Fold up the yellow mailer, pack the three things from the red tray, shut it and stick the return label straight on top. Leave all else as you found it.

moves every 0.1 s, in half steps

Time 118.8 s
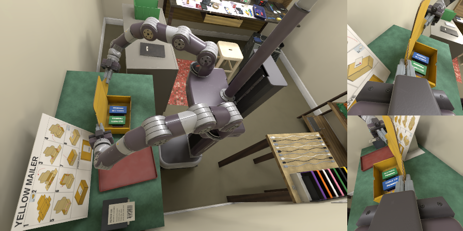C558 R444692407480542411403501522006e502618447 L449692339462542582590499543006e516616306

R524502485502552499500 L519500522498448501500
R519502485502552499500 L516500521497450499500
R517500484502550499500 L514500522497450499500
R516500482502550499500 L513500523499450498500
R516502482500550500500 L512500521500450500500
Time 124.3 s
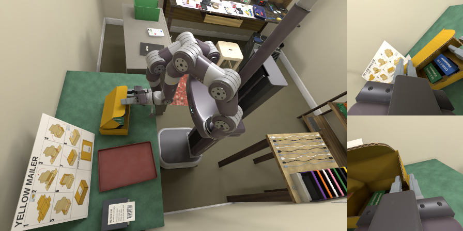C558 R465703400401509492492502600024e512630400 L473675365405529490520584551011e537590366

R564494501504498480500 L504496498
R559494504506494480490
R534498513510474482500
R510502526509454487494 L502500504
R498502534508442490500 L498500525
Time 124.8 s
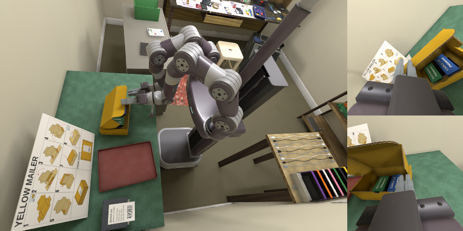C558 R476703402407527476475498597005e509622412 L473675365405529490520584551011e537590366

R495502533507440490495 L495498551
R484506523507448492500 L497498561
R467514511506460495500 L498498563
R442526489505476496500 L498498558
R429532475 L496498554
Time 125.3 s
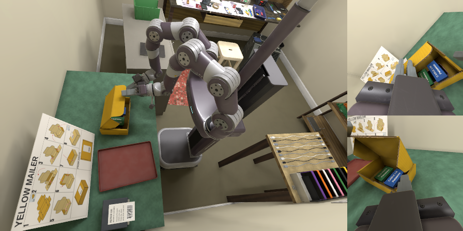C558 R470705407423533445441497581000e507619439 L472675378405529490520584551011e540591375

R450522477 L499500536
R482508489 L500500515
hold
L502498499
hold
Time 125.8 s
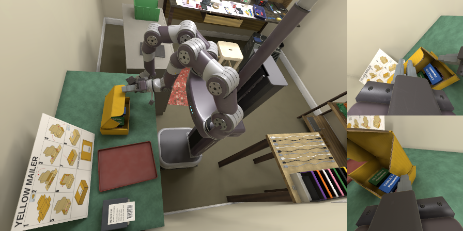C558 R462710403425534444439497579000e505621436 L471675385405529490520584551011e542592377

hold
hold
hold
R500498496
hold
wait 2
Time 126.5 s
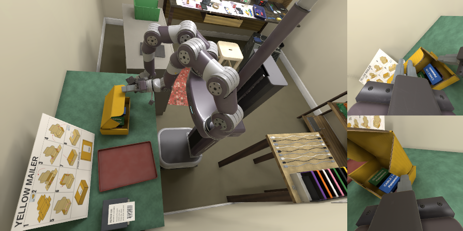C558 R461710403425534444439497579000e505621436 L471675385405529490520584551011e542592377

R496498495 L498496495
R490498492501502502500 L491494489500502500500
R491504491 L488498488
R498510495 L491506491
R502514499 L498512495
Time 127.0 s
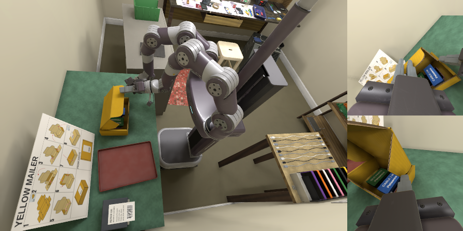C558 R460711402424534445440496580000e505622434 L468675383405529491520584551011e540592376

R503514501 L504518498
R502512499 L505520498
R502512499 L505518498
L505512498
L504506498
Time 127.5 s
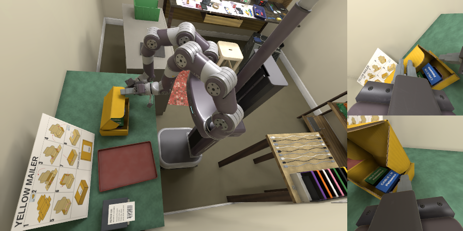C558 R460714402424533444440496580000e505625435 L469679383405528491520584550011e539596377

R500504496 L502502499
hold
R502498495
R501484497
R501472497
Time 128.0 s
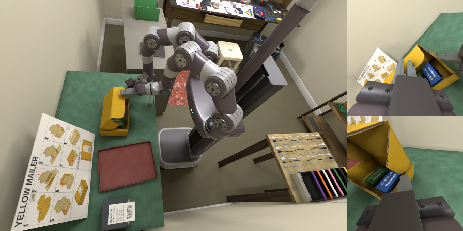C558 R460712402424534445440496580000e505624434 L469679383405529491520584550011e539596377

R501474497
hold
hold
hold
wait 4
R498498490502498499500
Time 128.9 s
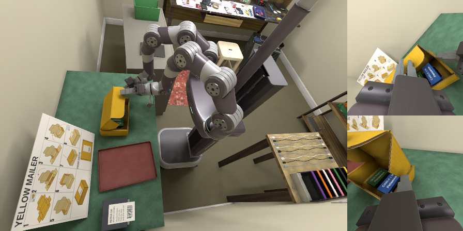C558 R460710402424534445440496580000e505622434 L469679383405528491520584550011e539596377

R495498480501496497500
R496504482
R500512491
R501516497
R501514497
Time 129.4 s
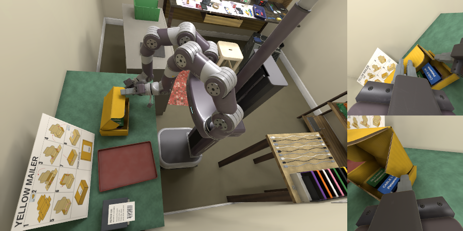C558 R458712400425534443439496579000e504623432 L469679383405529491520584550011e539596377

R504516498
R505522498
R506524499
hold
hold
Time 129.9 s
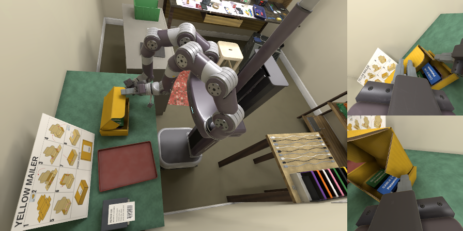C558 R458712400424531443439496579000e504625433 L470679383405528491520584550011e539596377

hold
R504526498 L491510489491502489500
R505528498 L485516481482506480509
R505528498 L483518482481506478500
L485516487484506479508
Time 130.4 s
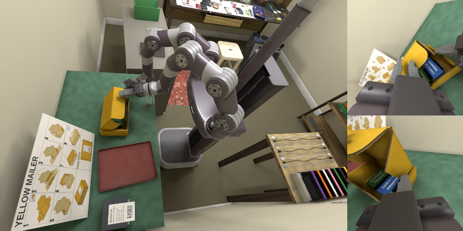C558 R458712400424530443439496579000e504626433 L468681381408537491530586542020e537593374

L486514489485506481500
L486512489485508481507
L484512490485508481500
L482514490485508481506
L482514490483510482500
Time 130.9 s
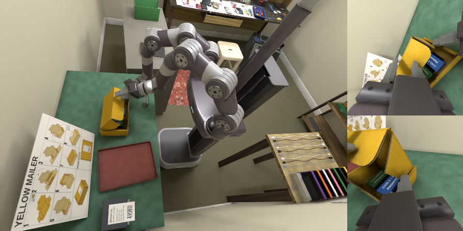C558 R458712400424530443439496579000e504626433 L465684380415552492549583526040e535590371

L482514490483510482506
L484516490485510481500
L486520493485512481508
L488520492485512482500
L490522493488512483509
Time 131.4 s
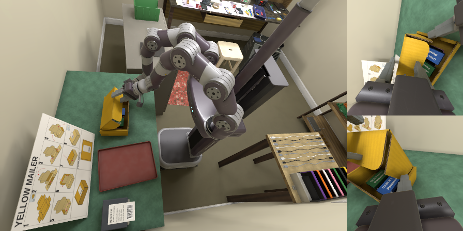C558 R458712400424530443439496579000e504626433 L463688379424564492563577510062e533588368

L500532496492508488500
L510544498496502495493
L517550499
L518552501500500500491
L513546500
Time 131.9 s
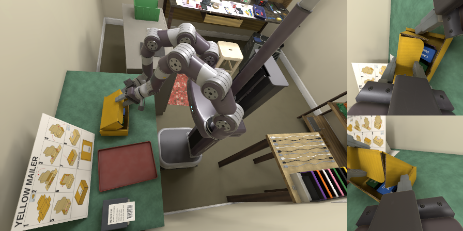C558 R458712400424531443439496579000e504626433 L467697379426566492566575507047e531594370

L509538500
L502522499
hold
hold
hold
L502512499
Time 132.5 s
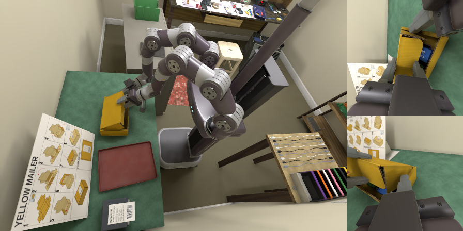C558 R458712400424531443439496579000e504626433 L468701379425566492566575507047e530598371

L511520499499500498496
L513524500
L513524500499500498494
L513524500
L513522500501500497493
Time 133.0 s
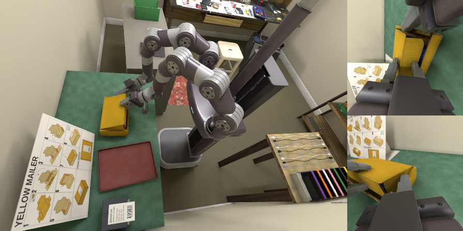C558 R458712400424530443439496579000e504626433 L471706379426567492566575506040e531601373

L513516500501500488500
L513514500502502479509
L511516499501502484500
L511520499501500493511
L511528499
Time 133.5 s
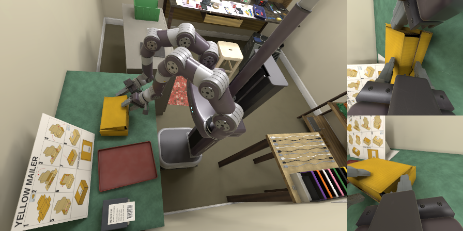C558 R458712400424531443439496579000e504626433 L475711379433574493573567507055e530601373

L507530501
L504532500
L504532500
L502532499
L499528498
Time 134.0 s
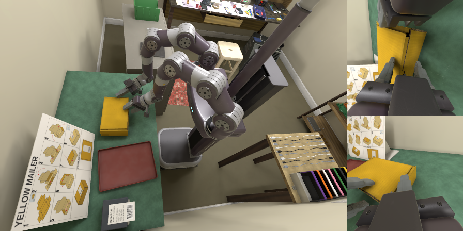C558 R458712400424531443439496579000e504626433 L477718380433574493573568507055e529608375

L499518498
hold
hold
hold
L518474476506494504500
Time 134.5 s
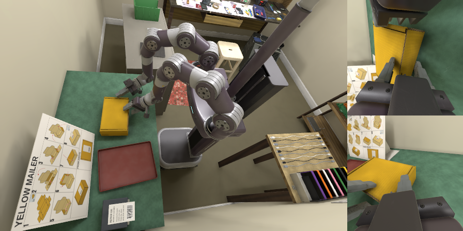C558 R458712400424531443439496579000e504626433 L477720379433574493573568507055e529610375

L535446451512490512496
L536434431516484521500
L533442414521480526500
L526452402530474526500
R506520495 L519460397538470526495
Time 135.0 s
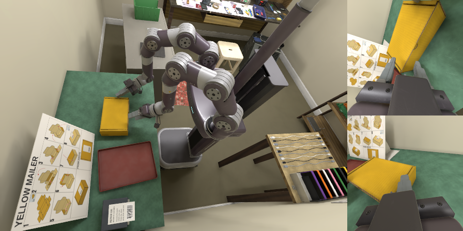C558 R458712400424531443439496579000e504626433 L486706361422562493558576529051e531601366

R506498493509498485500 L513470393548464524500
R503472488512496479500 L509478390559458524500
R498460481515490471500 L504484388565456523500
R500462476520486462500 L503486386567458522495
R503466477525486458500 L499494388568464519500
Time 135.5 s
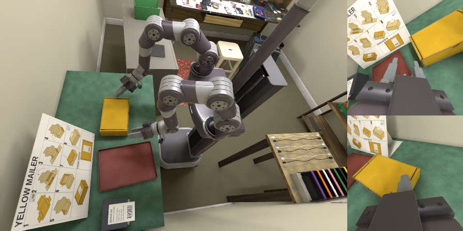C558 R458706396439555443433502574000e505608429 L488701330413548492520550584041e526605340

R503468477524486456500 L494502391569470517500
R501470478524486456500 L490508392568474515500
R501470482523486459500 L488510393568476513495
R499478494517492475500 L495510392568476513500
R500490500508496490500 L506508394570476514500
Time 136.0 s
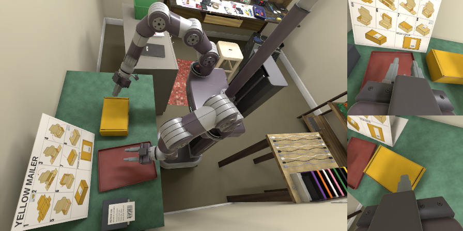C558 R458699392465579450428511568000e508591423 L485703305408540498496497600036e530612302

R503498501503498497500 L526506398570474514500
R503500501 L543504401570474514495
L554504407570476514500
L559504409569476512500
L562504410568476513500
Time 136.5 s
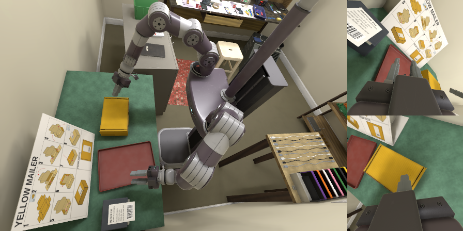C558 R458699392466580451427511568000e508590422 L497705277404528498479432570031e549619276

L562504410568476513495
L562504410568476513500
L562504410568476513500
L561504408569474512500
L558502414565476512500
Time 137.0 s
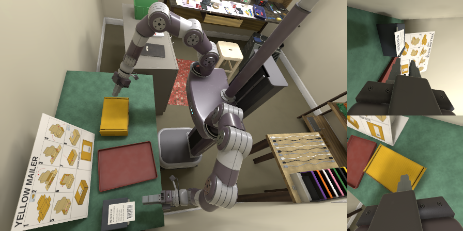C558 R458699392466580451427511568000e508591422 L512706255402520492479404518026e570626262

L539500445542484509500
L517500479517492503497
L501498497503498501497
L499498503500500500500
hold
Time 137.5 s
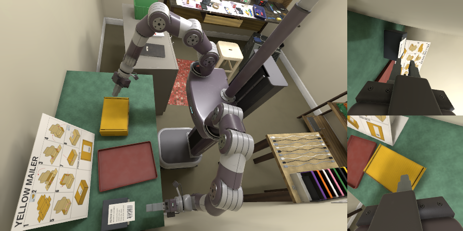C558 R458699392466580451427511568000e508591422 L517707247402517488483402498023e575628260

hold
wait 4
R502500504 L502498504
L501498506
hold
R502498504
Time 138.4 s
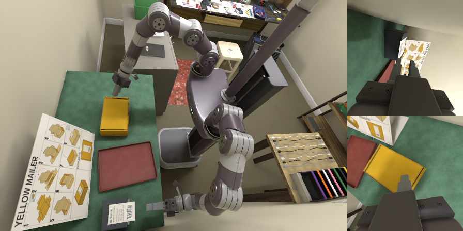C558 R458700392466580451427511568000e508591422 L517707248402518488483402498023e575628260

hold
hold
L483514497499500507500
L465530492500500513500
L453534489498498514500
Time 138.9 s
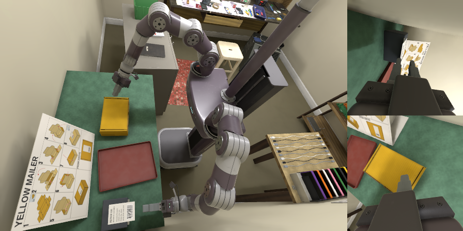C558 R458699392466580451427511568000e508591423 L512711247401512488488401498023e572634260

L449528490497498512500
L444518493
L445508495500500504500
L462502498
hold
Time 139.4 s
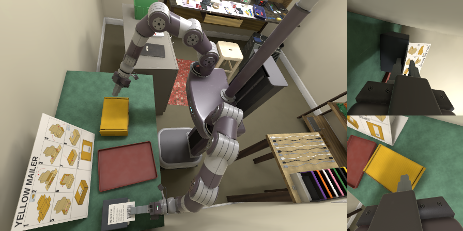C558 R458700392466580451427511568000e508591423 L499715244401506488494400499023e562643264

hold
hold
L501498502
L499498503500500500477
hold
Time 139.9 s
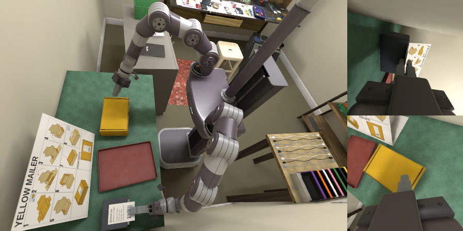C558 R458700392466580451427511568000e508591423 L499715244401506488494400499000e562643264

hold
hold
hold
hold
L506458504501500493500
L507420510502500490500
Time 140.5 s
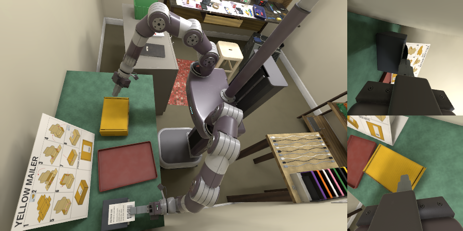C558 R458700392466580451427511568000e508591423 L499709244401509487491400499000e562640263

L499422542500500491500
L483454578500502491500
L471478599
L466490604500502496500
L466496604500502496500
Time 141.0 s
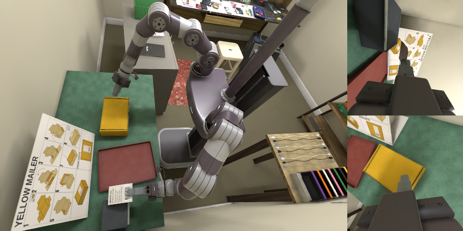C558 R458700392466580451427511568000e508591423 L493701266402516488484401498000e552623270

L467494605500502496500
L469494605501502497500
Re500502500 L468494607501502497500e420498574
L467496605501502497500
L466496604500502496500
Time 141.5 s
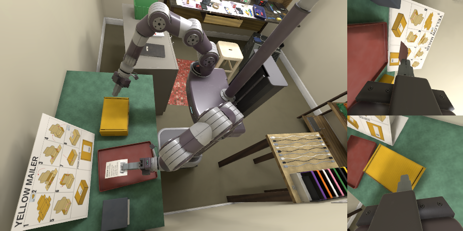C558 R458699392466580451427511568000e508591423 L485700290403520489481402498000e532621289

L468496603
L469494605501502497500
L470494606500502496500
L471496606
L476500606
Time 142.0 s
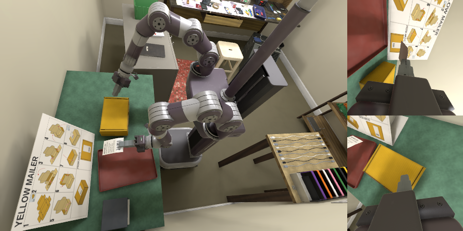C558 R458700392466580451427511568000e508591423 L476700320403523490477403498000e519619320

L481502608501500502500
L488504609502500504500
L493504609500500504500
L495504608500500504500
L493504609499500507500
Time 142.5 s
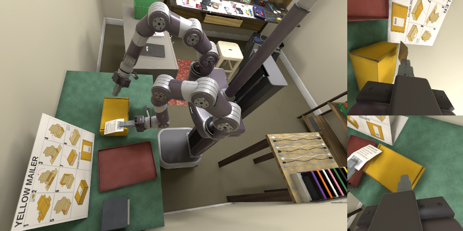C558 R458700392466580451427511568000e508591423 L472701348402519490481402498000e521621354

L494506606499500507500
L494506606501502506500
L494504606500502504500
L495504599500500504500
L499502564
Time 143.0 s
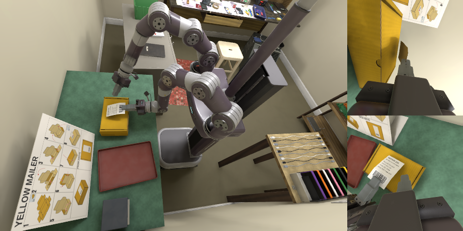C558 R458700392466580451427511568000e508591423 L470703375402514490486401499000e531626377

L501500526
L501500502500502500500
hold
L501498497
hold
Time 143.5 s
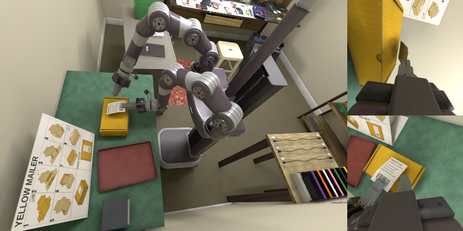C558 R458700392466580451427511568000e508591423 L470703376401514490486401499000e532626379

hold
hold
L503498497
L504498494
hold
hold
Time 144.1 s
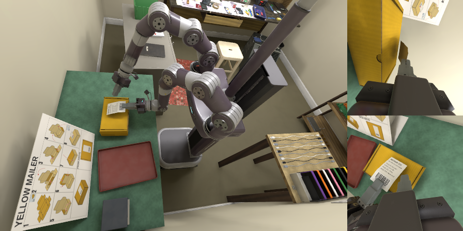C558 R458700392466580451427511568000e508591423 L470703376401514490486401499000e532626379

hold
R501506469 L501524497502500495500
R499514436 L501548497501498488500
R499522421498502501500 L500544496502498490500
R499524426 L503526497501500493500
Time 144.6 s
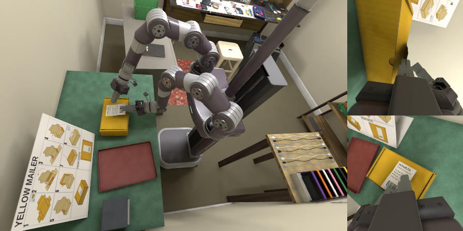C558 R457703380466580450428512568000e508594415 L470711375403520489481402497000e532630379

R502536437 L504514498
R505546449
R506540469
R504524489 L500498500
R502512499
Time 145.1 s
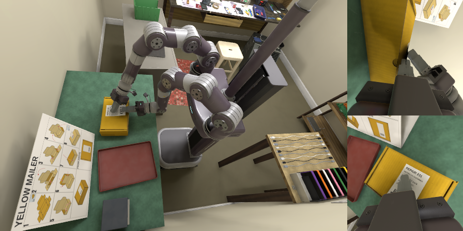C558 R458712372466580450428512568000e506603408 L470712375403521490479402498000e531631379

R501508502
R500508500
R502510499
hold
hold
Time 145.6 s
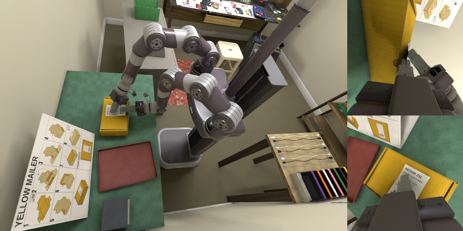C558 R457713371465579450428511568000e506604408 L470713376403521490479402498000e531631379

hold
L502494499501500502510
L502490499501500502509
R503504501
R503504501 L506496499
